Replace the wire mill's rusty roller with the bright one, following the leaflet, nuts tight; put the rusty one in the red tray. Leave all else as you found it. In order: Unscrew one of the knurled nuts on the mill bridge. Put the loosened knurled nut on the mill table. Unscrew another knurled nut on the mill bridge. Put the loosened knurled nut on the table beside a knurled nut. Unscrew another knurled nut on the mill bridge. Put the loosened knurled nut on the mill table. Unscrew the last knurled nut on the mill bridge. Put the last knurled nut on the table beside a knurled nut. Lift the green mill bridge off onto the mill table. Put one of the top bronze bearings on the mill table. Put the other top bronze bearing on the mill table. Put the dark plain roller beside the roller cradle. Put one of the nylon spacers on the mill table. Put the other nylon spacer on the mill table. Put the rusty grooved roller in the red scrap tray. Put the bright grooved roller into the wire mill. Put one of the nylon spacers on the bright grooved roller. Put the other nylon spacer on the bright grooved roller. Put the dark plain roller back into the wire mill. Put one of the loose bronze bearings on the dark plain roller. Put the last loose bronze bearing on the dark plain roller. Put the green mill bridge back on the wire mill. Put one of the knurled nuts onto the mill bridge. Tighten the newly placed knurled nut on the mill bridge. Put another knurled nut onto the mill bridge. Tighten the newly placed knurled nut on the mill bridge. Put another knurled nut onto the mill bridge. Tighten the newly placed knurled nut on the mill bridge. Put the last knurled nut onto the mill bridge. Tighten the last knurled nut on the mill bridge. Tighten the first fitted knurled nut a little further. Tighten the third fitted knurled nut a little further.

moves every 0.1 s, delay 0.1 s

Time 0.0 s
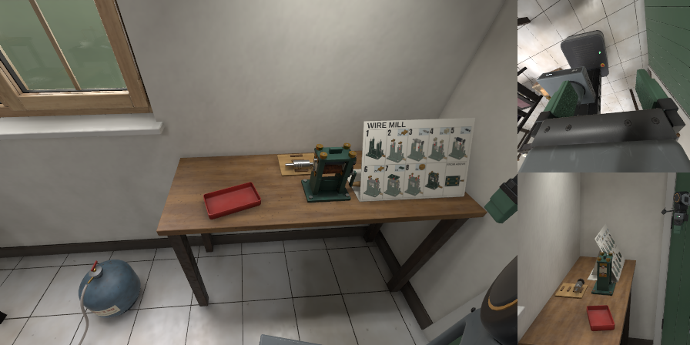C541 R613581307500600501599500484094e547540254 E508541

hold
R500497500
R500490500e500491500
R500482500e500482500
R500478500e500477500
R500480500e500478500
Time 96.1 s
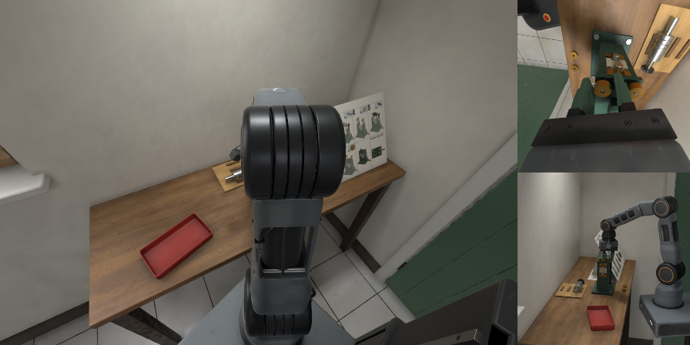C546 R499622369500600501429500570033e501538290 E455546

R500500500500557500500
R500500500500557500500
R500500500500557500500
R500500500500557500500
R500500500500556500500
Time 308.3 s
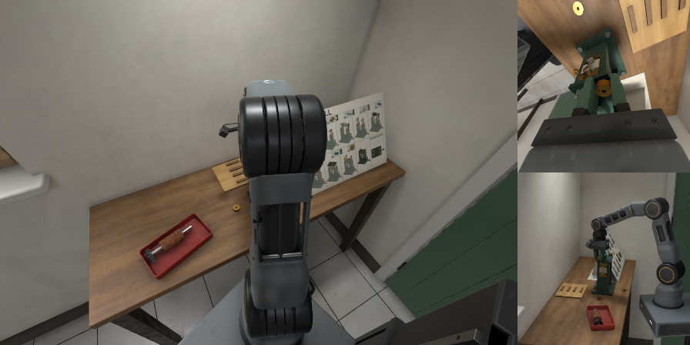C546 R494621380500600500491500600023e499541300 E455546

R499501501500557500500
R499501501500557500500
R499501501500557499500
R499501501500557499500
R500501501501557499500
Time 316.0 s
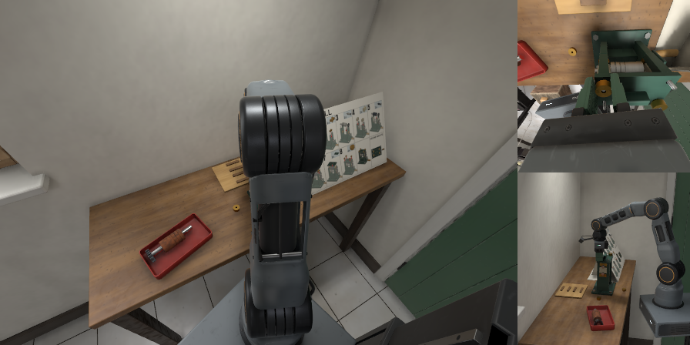C546 R494622379500600499587500549023e499541301 E455546

R500500500501557499500
R499500500500557499500
R499500500500556499500
R500500500500556499500
R500500500500557499500
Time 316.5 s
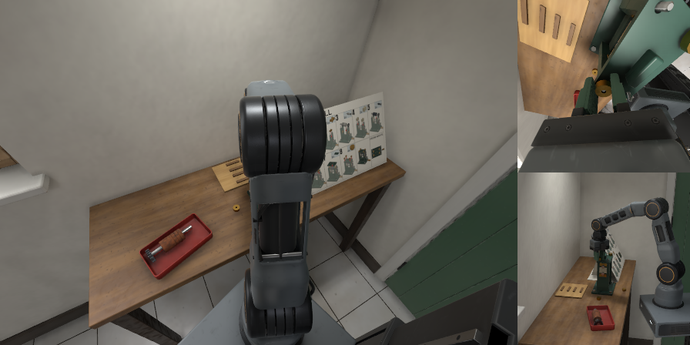C546 R494622379500600500587500450023e499541301 E455546

R500500500500557499500
R500500500500557499500
R500500500500556499500
R500500500500556499500
R500500500500557499500
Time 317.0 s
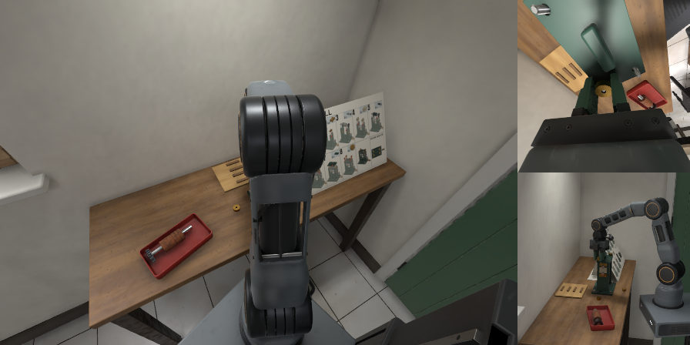C546 R494622379500600500501500400023e500541301 E455546

R500500500500557499500
R500499500501557499500
R500499500501556499500
R500500500501554499510
R500500500501539499500
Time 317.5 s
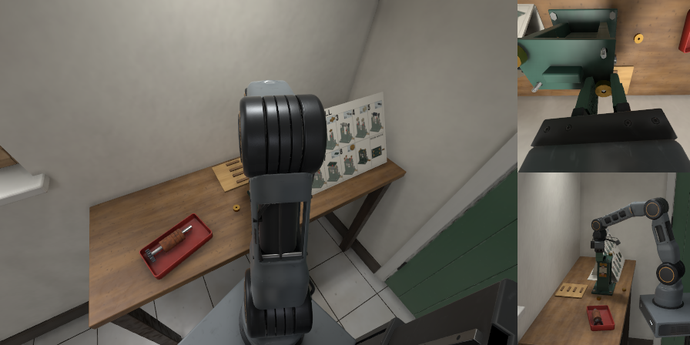C546 R494622379500600500414500448023e500541300 E455546

R500499500500523499500
R500499500500510500500
hold
hold
hold
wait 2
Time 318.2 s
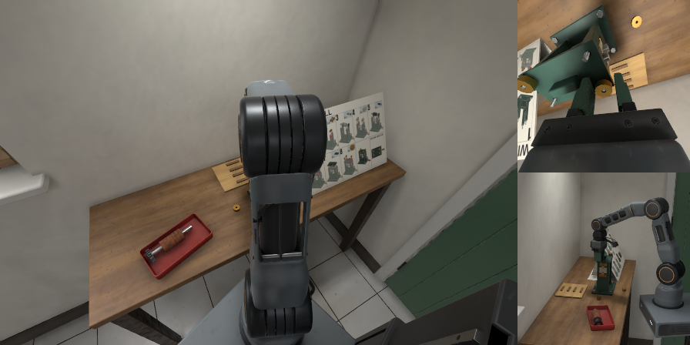C546 R494622380500600500403500477033e500541300 E455546

R500500500500477500500
R500500500500454500500
R499500500500444500500
R499500500500443500500
R500500500500443500500
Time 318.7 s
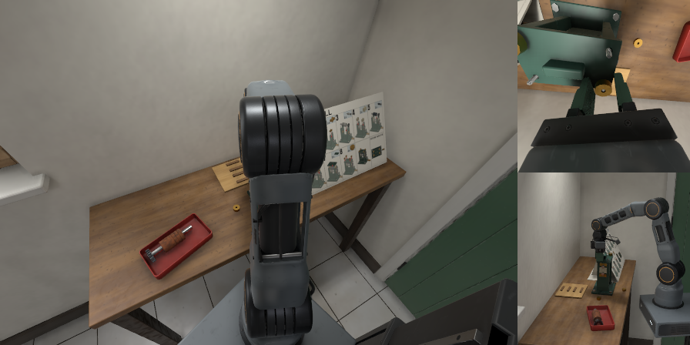C546 R494622380500600500436500423033e499541300 E455546

R501500500499444500500
R500500500499444500500
R500500500500444501500
R500500500500443501500
R500500500500443500500
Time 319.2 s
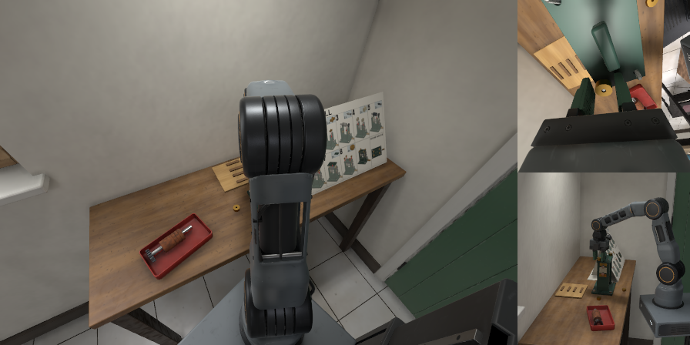C546 R494622379500600500533500406033e500541300 E455546

R500500501499443500500
R500500500499444500500
R500500500500444500500
R500500500500443500500
R500500500500443500500
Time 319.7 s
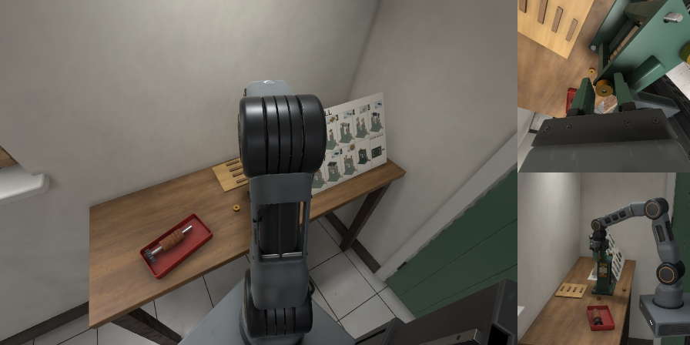C546 R494622380500600500598500482033e499541301 E455546

R500500500499444500500
R500500500499444500500
R500500500500444501500
R500500500500443501500
R500500500500443500500
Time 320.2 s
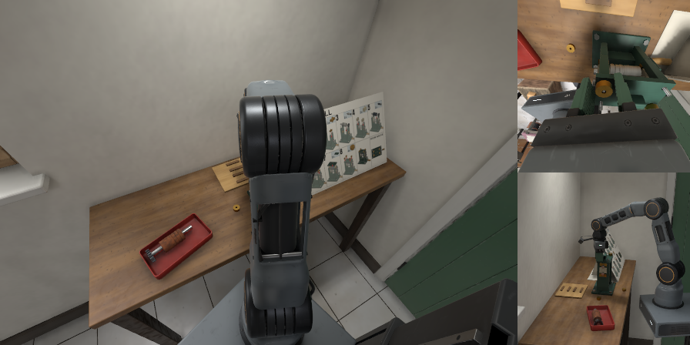C546 R494622380500600500566500575033e499541300 E455546

R500500500500444500500
R500500500499444500500
R500500500499444500500
R500500500500443500500
R500500500500443500500
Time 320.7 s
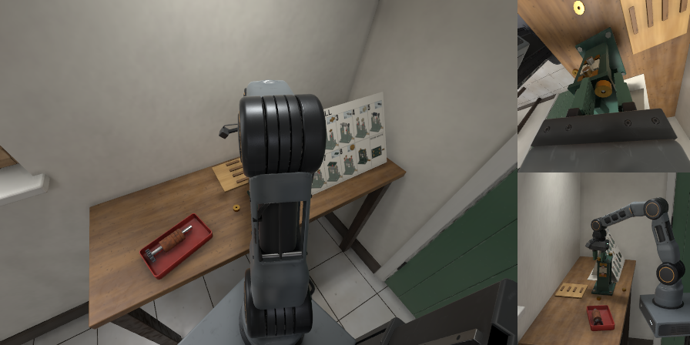C546 R494622380500600499468501595033e499541301 E455546

R500500500500443500500
R500500500500444501500
R500500500500447501467
R500499500500461500500
R500500500500477500500
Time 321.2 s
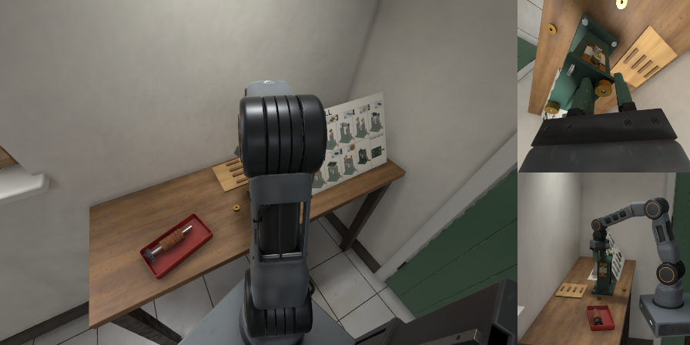C546 R494622380500600500403500525033e499541300 E455546

R500500500500490500500
hold
hold
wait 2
R499500500500523500500
R499500500500546500500
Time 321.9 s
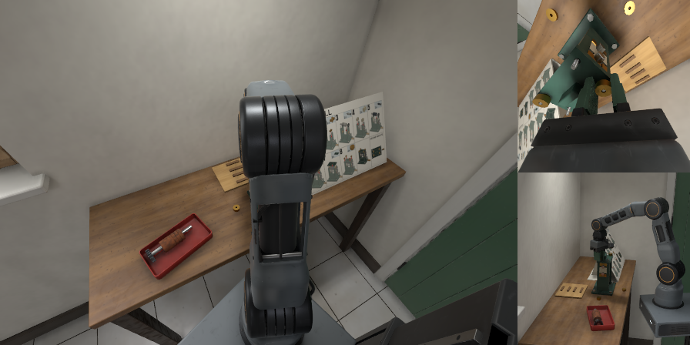C546 R494622380500600500401500511023e499541300 E455546

R499500500500556500500
R499500500500557500500
R499500500500557500500
R499500500500558499500
R499500500500558499500
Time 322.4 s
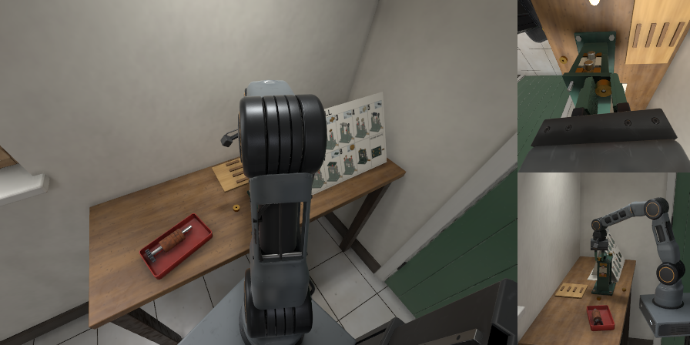C546 R494622380500600500450500587023e499541300 E455546

R499500500500557500500
R499500500500557500500
R499500500501557500500
R499500500501558499500
R499500500500558499500
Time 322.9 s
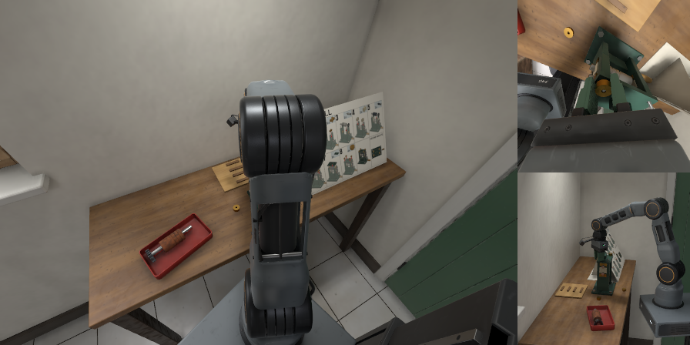C546 R494622379500600500550500587023e499541300 E455546

R499500500500557500500
R499500500501557500500
R499500500501558499500
R499500500500558499500
R500500500500557500500
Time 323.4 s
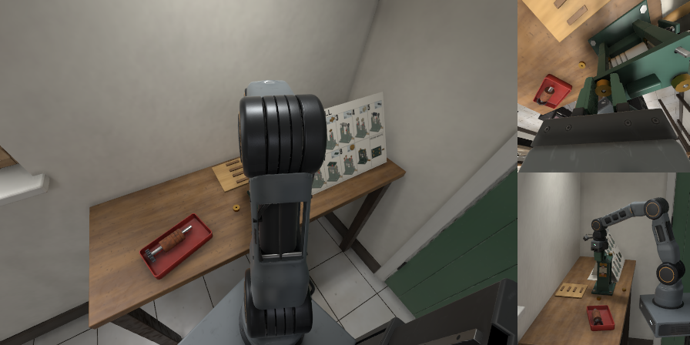C546 R494622379500600500600500500023e499541300 E455546

R500500500500557500500
R500500500500557499500
R500500500500557499500
R500500500500557499500
R500500500500557499500
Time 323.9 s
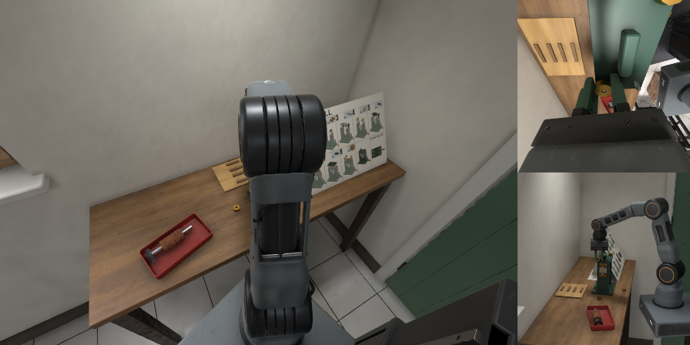C546 R494622380500600500550500414023e500541301 E455546

R500500500500556499500
R500500500500556499500
R500500500500557499500
R500500500501557499500
R500500500501557499500
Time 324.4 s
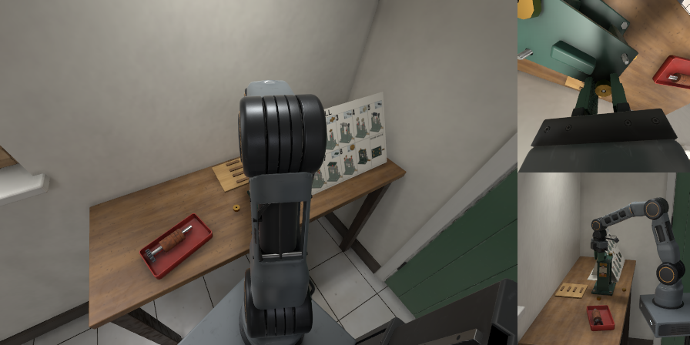C546 R494622379500600499451499413023e500541301 E455546

R500500500501554499510
R500500500501539499500
R500500500500522500500
R500500500500510500500
hold
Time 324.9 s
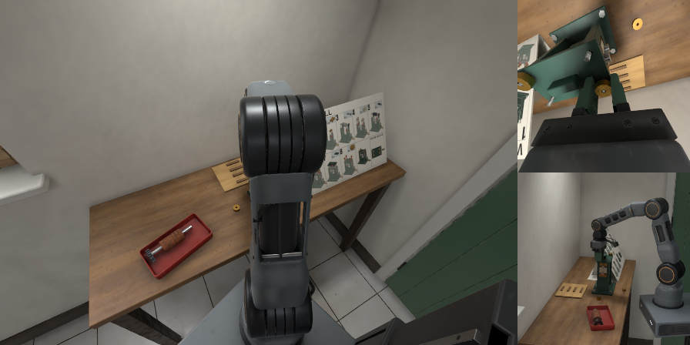C546 R494622380500600500403500474023e500541301 E455546

hold
hold
hold
hold
R500500500500477500500
R500500500500454500500
